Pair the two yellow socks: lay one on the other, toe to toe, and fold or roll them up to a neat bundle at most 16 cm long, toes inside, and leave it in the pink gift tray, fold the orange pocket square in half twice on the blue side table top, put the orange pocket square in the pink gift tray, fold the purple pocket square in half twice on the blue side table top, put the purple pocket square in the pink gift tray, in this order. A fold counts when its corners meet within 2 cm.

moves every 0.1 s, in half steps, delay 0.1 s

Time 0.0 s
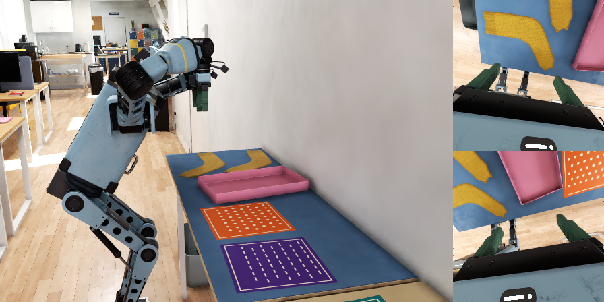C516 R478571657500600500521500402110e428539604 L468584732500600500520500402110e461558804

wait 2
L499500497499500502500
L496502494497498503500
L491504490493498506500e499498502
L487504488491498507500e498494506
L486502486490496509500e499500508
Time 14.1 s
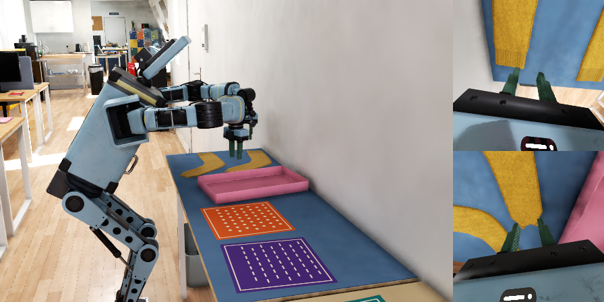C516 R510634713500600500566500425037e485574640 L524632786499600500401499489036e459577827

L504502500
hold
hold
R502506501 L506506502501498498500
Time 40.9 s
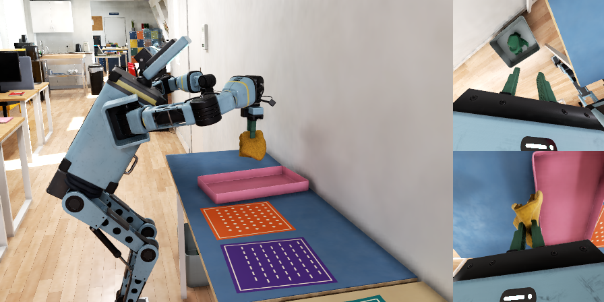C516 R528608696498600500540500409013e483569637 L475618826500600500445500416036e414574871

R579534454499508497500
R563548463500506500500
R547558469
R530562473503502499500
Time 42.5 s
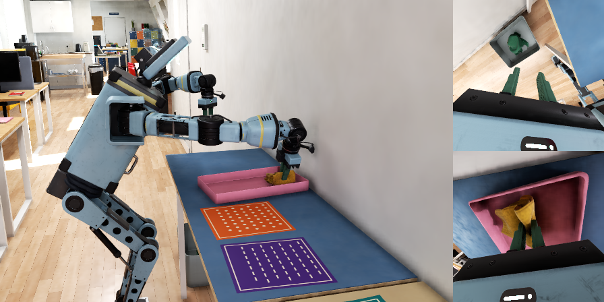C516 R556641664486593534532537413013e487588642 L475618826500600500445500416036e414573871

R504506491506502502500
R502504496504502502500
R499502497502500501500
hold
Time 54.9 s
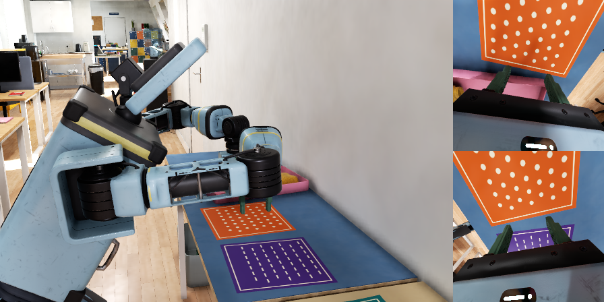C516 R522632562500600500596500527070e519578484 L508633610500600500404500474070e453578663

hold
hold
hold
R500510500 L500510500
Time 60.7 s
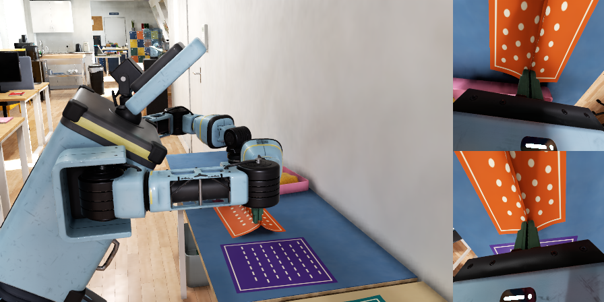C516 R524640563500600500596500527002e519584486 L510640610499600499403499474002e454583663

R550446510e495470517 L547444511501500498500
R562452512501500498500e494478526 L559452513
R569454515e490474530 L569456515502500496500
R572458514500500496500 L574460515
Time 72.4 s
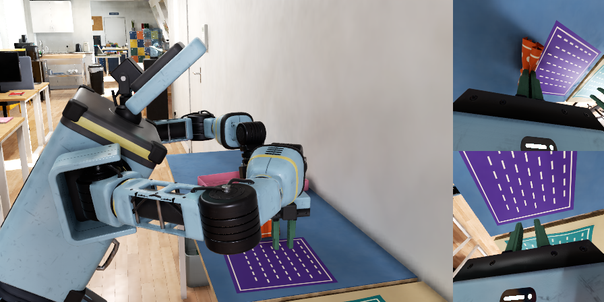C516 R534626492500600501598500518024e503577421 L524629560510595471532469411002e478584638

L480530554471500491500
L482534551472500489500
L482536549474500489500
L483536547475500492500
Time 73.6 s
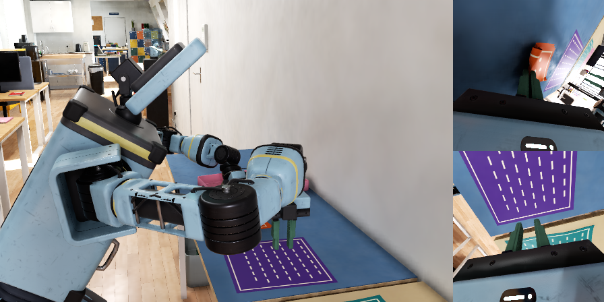C516 R534626492500600500598500518024e503577421 L514646586524572434524430432002e440604668

hold
hold
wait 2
L499500502500500500518
L498496504504500502500
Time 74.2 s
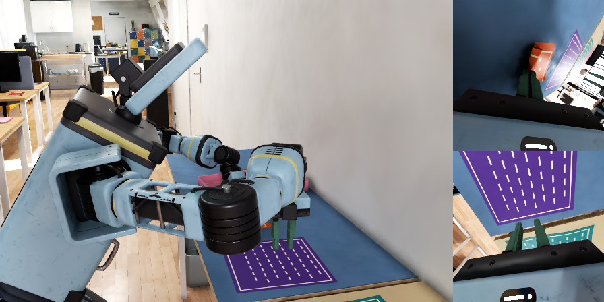C516 R534626492500600500598500518024e503577421 L514646586524571434524430433002e439604668

L497492507509500504500
L495486511517498507500
L496478516524498510500
L494474515533500514500
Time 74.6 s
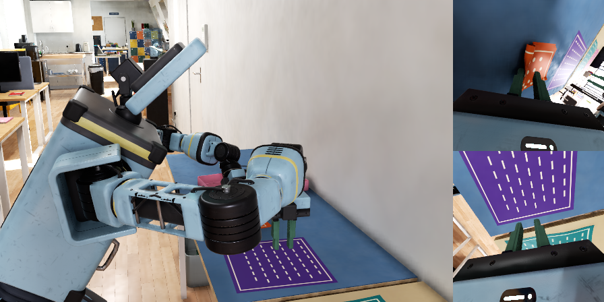C516 R534626492500600500598500518024e503577421 L513644588522578441527437427020e441600668

L495474511543500517500
L500474504549500518500e574450466
L503474499553500519500
L502476496551500518500
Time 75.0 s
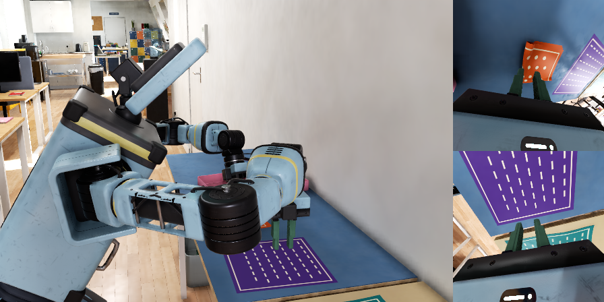C516 R534626492500600500598500518024e503577421 L513638590511595469533467411020e456591661

L502480494543500517500
L502486496531500513500
R500500500 L501490498521500506500
L500496500510500502500
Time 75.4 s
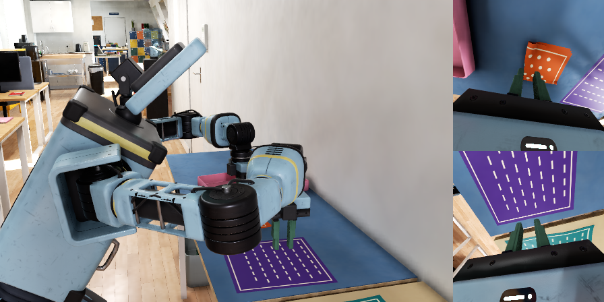C516 R534626492500600500598500518024e503577421 L513634589501600498535497406020e467585652

hold
hold
L500512500499500502522
L502524501
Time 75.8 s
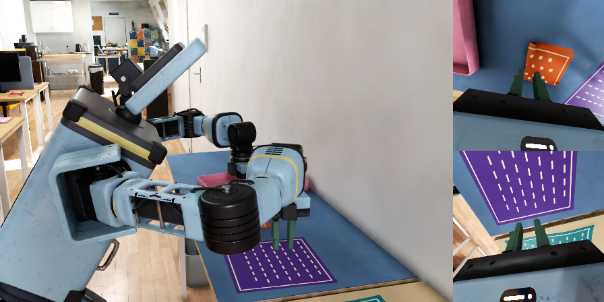C516 R534626492500600500598500518024e503577421 L513634590500600500535500406020e467584652

L501538503502500501500
L500548504502502501500
L501546503
L501536503e502512496
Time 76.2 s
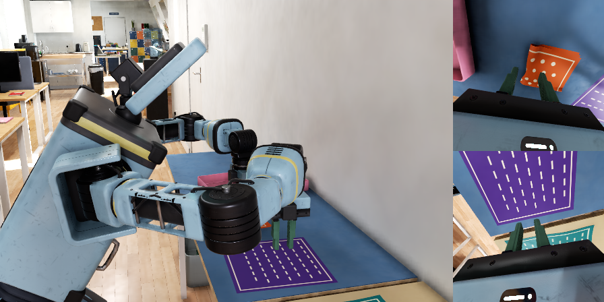C516 R534626492500600500598500518024e503577421 L513641590499600501534501406042e467588651

L499528502502500501500e501504498
L500522500
L500516500
L500510500
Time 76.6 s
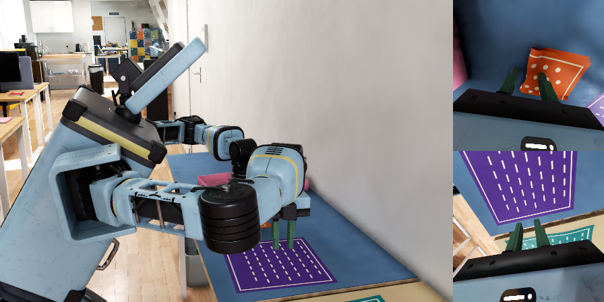C516 R534626492500600500598500518024e503577421 L513648590499600502534502406042e468590651

hold
hold
hold
hold
L499506497500500500493
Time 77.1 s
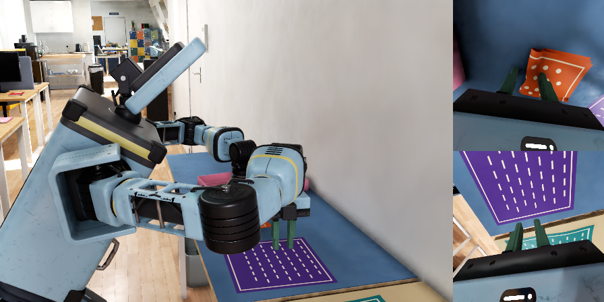C516 R534626492500600500598500518024e503577421 L513649590499600501534501406042e467591651

L500506494
L500504494501500503493
L502504494
L502504494500500500493
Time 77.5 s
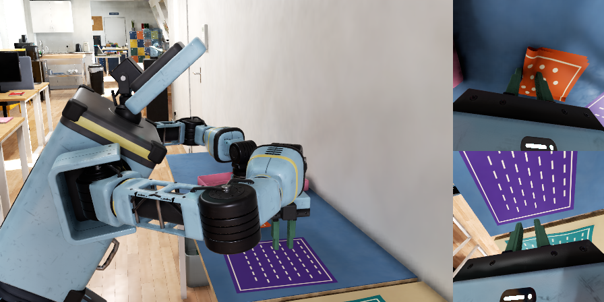C516 R534626492500600500598500518024e503577421 L514649589499600501534501406028e468591650

L501506492500500500500
L501504492502500501493
L504504491
L503504493500500500495
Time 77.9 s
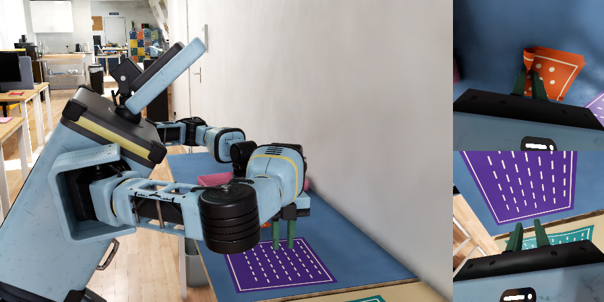C516 R534626492500600500598500518024e503577421 L514649588499600501534502406014e469591649

L501504492
L500504494499500502497
L503504493
L502504496502500501497
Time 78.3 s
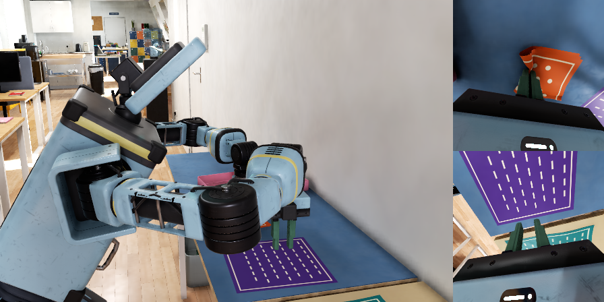C516 R534626492500600500598500518024e503577421 L515649586499600501534501406002e470591648

hold
L500504500500500500500
L500504500499500502504
hold
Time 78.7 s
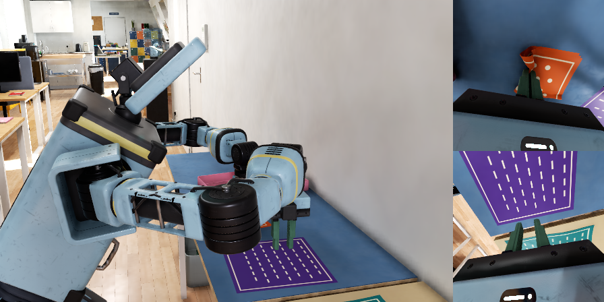C516 R534626492500600500598500518024e503577421 L515649586499600501534502406002e471591648

L500504500500500500500
hold
hold
hold
L499496497
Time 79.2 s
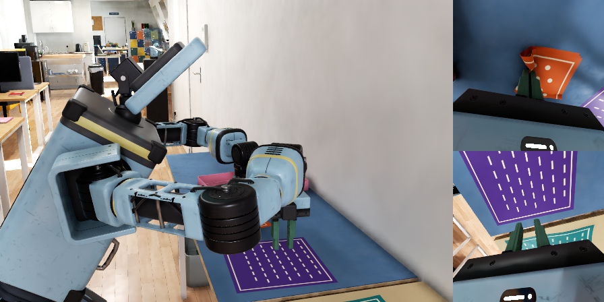C516 R534626492500600500598500518024e503577421 L515649586499600501534501406002e471591648

L500486494
L504468491
L506452490498500499500
L506438490
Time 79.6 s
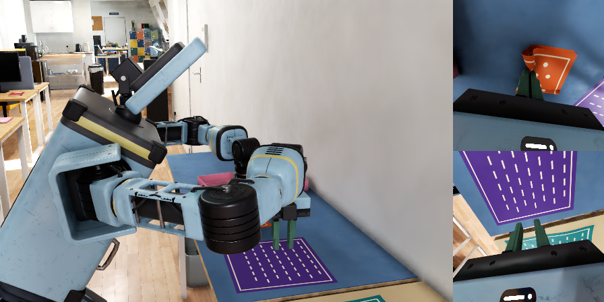C516 R534626492500600500598500518024e503577421 L516644584499600501534501406002e471590647

L507432499499500497500e503462499
L509426515e495458507
L509424536e484460517
L511426558
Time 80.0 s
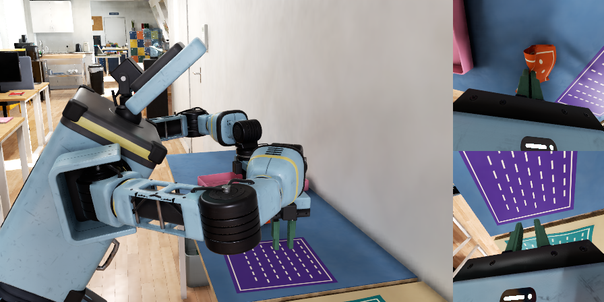C516 R534626492500600500598500518024e503577421 L517629586501600500534500406002e472583647

L512432576
L516446588500498500500
L519462596
L525478603
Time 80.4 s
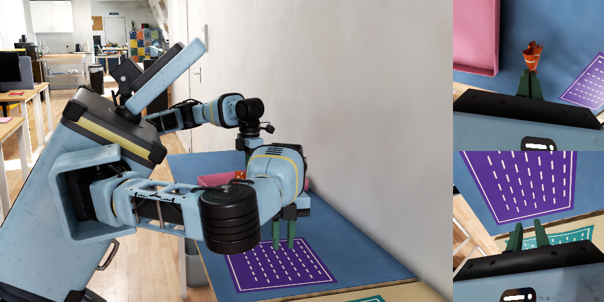C516 R534626492500600501598500518024e503577421 L520616603500600500535499406002e465577653

L528490606
L530500607e477496519
L529506605e484496513
L524516594e487506512
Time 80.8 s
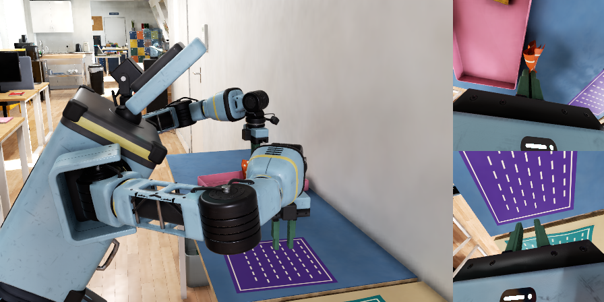C516 R534626492500600500598500518024e503577421 L526614625500600499535499406002e459576659

Re500496500 L521528582e487510510
L513540568
L507542557
L497550549502500501500
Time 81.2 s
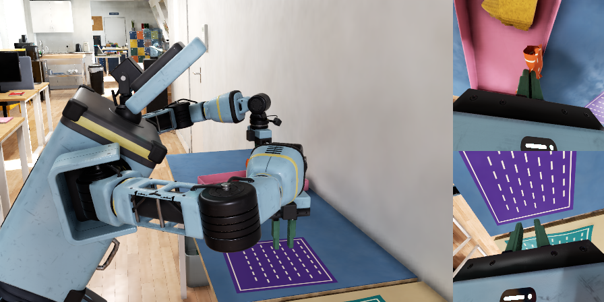C516 R534626492500600501598500518024e503576421 L530620642500600499535499406002e457578661

L493548545
L486548544
L484546545
L482546544
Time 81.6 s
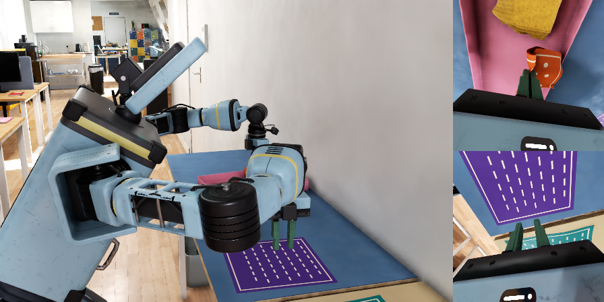C516 R534626492500600500598500518024e503576421 L528631652500600500535500406002e453583663

L483544543
L482542544
L483536543
L483532541
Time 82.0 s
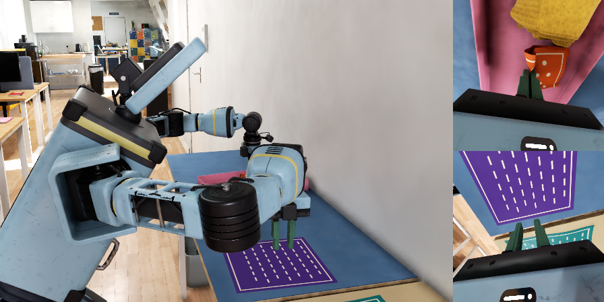C516 R534626492500600500598500518024e503576421 L524641663500600500535500406002e447588667

L486528540
L488524536e484504507
L489518528e489498506
L492512520
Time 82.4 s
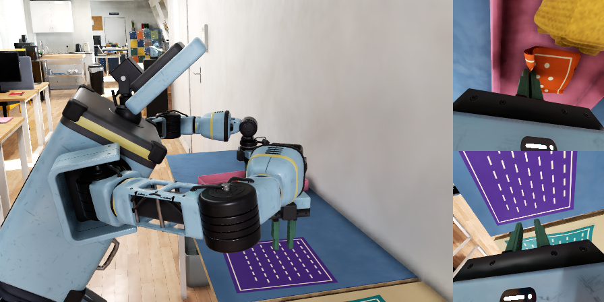C516 R534626492500600500598500518024e503576421 L521646670500600500535500406002e445589668

L494508515
hold
hold
hold
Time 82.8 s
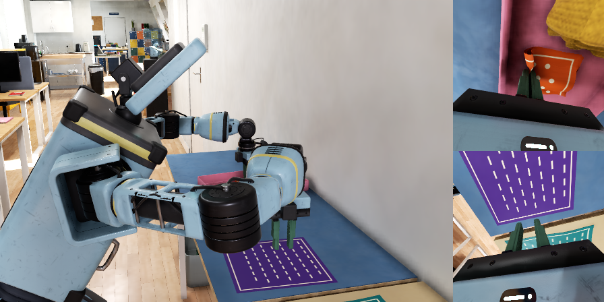C516 R534626492500600500598500518024e503576421 L520647672500600500535500406002e443589669

hold
hold
hold
R500508500500502500540 L501498503500500500532
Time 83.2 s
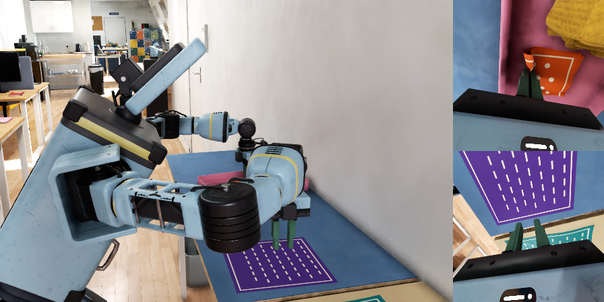C516 R534626492500600500598500518024e503576421 L520647672500600500535500406002e443589669

R500514500500502500540 L500494504
R500520500500500500540 L497488507
R500522500500500500528 L495482511
R498522499 L495468511
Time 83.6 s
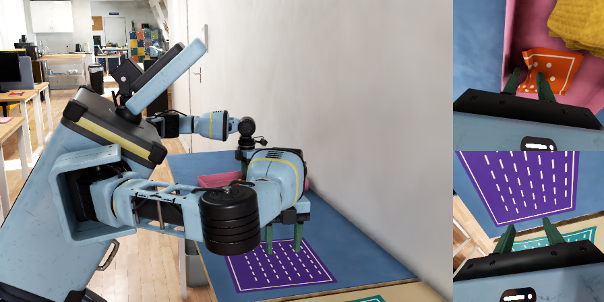C516 R534629492500600500598500517064e503578421 L520645673500600500535500406034e443589669

R500518500 L496456509
L497448497500504500500
R500502500 L499446480500510500500
L502456453500518500500
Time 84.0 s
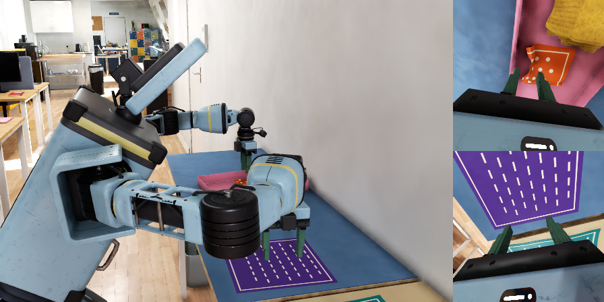C516 R534632492500600500599500517070e503579421 L519636674500600500533500406034e442586669

L504470426500526500500
L506486401500536500500e516490493
L509496383500544500500e524492488
L508502374500548500500e528498485
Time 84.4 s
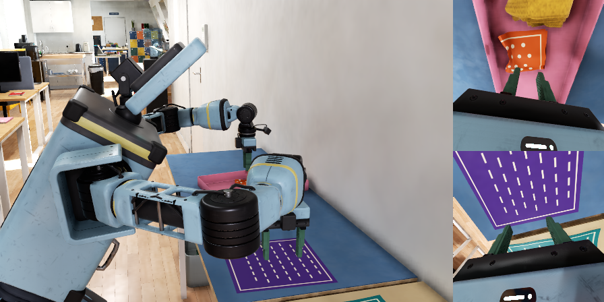C516 R534632492500600500599500517070e503579421 L520630656501600500511500401034e444583669

L506504373499546502500
L506504373499546502500
L506504373498548499500
L506502373498548499500e551498465
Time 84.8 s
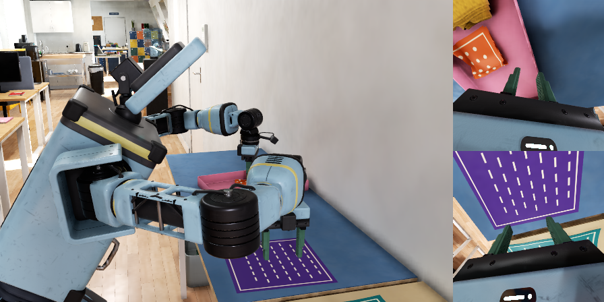C516 R534632492500600500599500517070e503579421 L522631629500600501476501403034e452584664

R500500500 L506502373500548500500e559496455
L508502374499546502500e562498448
L506504373497546501500e563502441
L506502373498546499500e565500431
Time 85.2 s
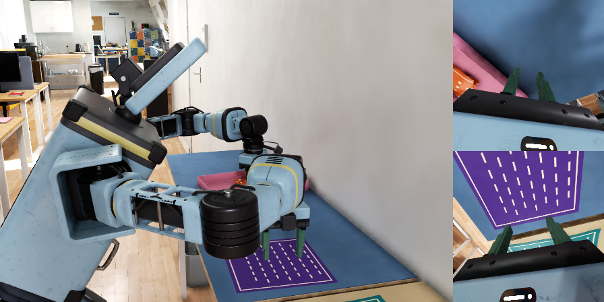C516 R534632492500600500599500517070e503579421 L523631601500600500443500418034e464583655

L506502373500548500500e563500424
L507502371500548500500e559500418
L506502373498546499500e555500412
L508502374498546499500e548500409
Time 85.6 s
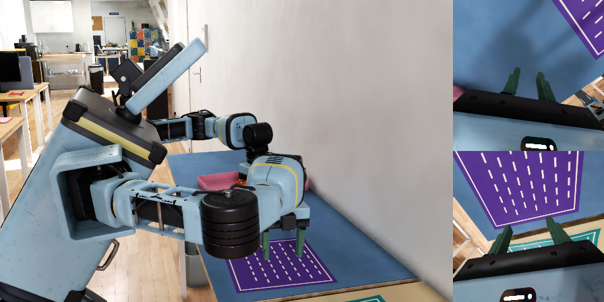C516 R534632492500600500599500517070e503579421 L524632570500600500416500446034e481583634

L507504376500546500500e545500400
L505504387501542498500e536500407
L504502406499536497500e526500420
L504500432498526499500
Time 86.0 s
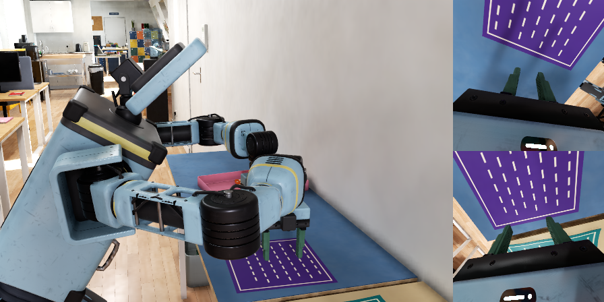C516 R534633491500600500599500517070e503579421 L525633548500600501404500472034e487583618

L503500456498516499500
L502502479
L500500496500502500500
hold
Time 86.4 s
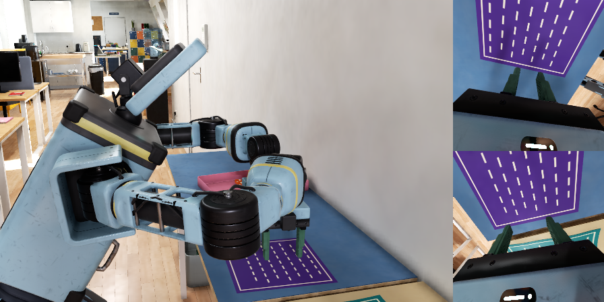C516 R534632492500600500599500517070e503579421 L526633540500600500402500482034e490583608

L500500500
R500502500 L500502500500500500536
R503510499 L500510500
R504520500 L501520498
R506536500e504506506 L503538497
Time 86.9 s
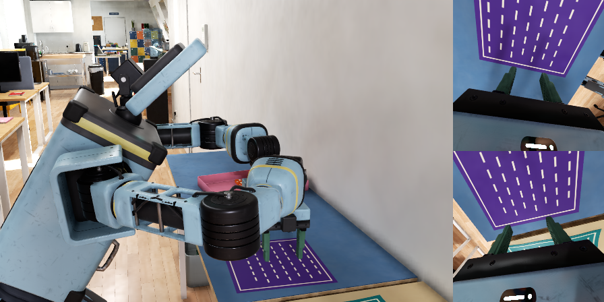C516 R535635491500600500599500517070e503580421 L526635540500600500402500483064e490585608

R509550499500498500500 L503550497
R510554497498498499500 L503554499498500499500
R505550498 L501548498
R504536500 L501538498
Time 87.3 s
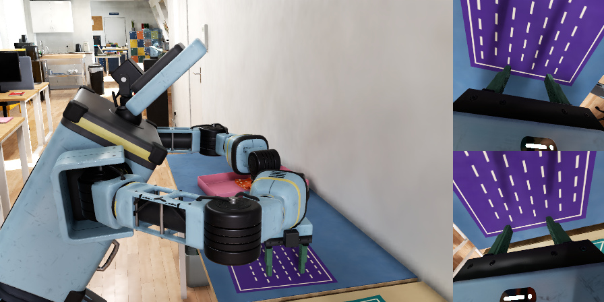C516 R537644491500600499598500518070e504583421 L526644540500600500402500483070e490589608

R503526499 L501526498
R500516500 L500516500
R500510500 L500508500
L500508500
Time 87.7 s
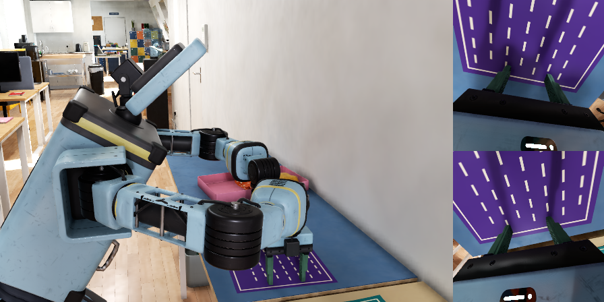C516 R537649491501600500598499518070e504585422 L526649539500600499402500483070e489593607

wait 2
R498508499
R498512499 L500510500
L499512502
R499514497
R499514497499498502500
L502512501499500502500
R499514497499500502500
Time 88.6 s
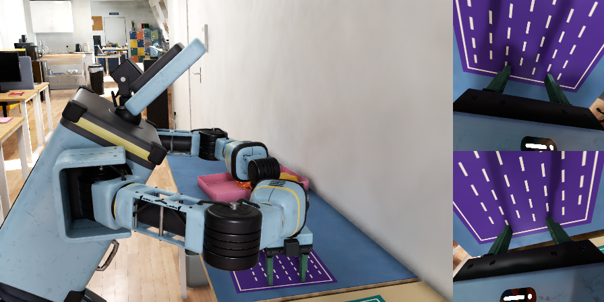C516 R537649491501600500598499518070e504585422 L526649539500600499402500483070e489593607

hold
hold
R499514497499500502493 L501512503501500503493
L500512504
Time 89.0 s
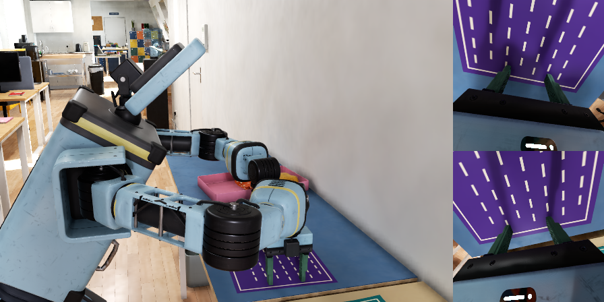C516 R537649491501600501598499518068e504586421 L527649539500600499402500483069e489593607

R499514497497500501493 L499512502499500502493
hold
R499514497499500502493 L500512500499500502493
R500514496 L499512502
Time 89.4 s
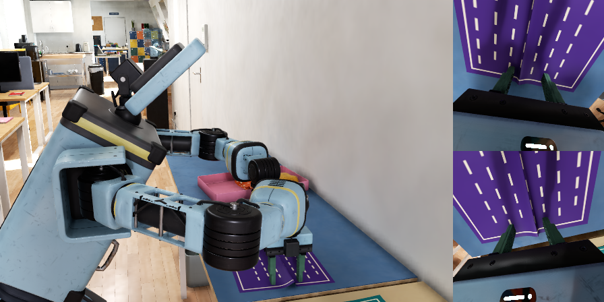C516 R537649491501600500598499518051e504586421 L527649540500600499402500483050e489593608

R499514497499500502493 L500512500501500503493
hold
R501514498497500501493 L500512500499500502493
L499512502
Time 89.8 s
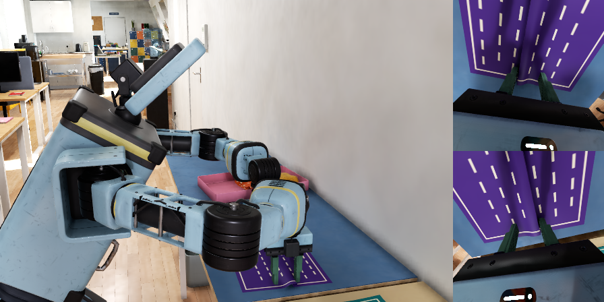C516 R537649491501600501598499518038e504586421 L527649540500600500402500483037e489593607

R499514497499500502493 L499512502499500502493
L500512500
R499514497499500502493 L500512500499500502493
R500514496
